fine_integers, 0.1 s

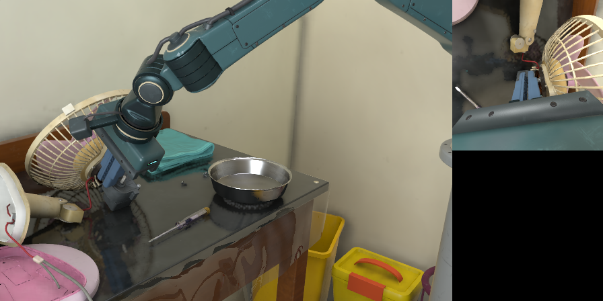R 649 35 72, 37 -44 -82, 60 -56 57, 5. Camera 537 856 426, -8 -93 -35, -100 7 4
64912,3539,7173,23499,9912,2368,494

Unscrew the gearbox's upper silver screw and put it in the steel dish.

64737,3684,7071,21519,13393,1147,0
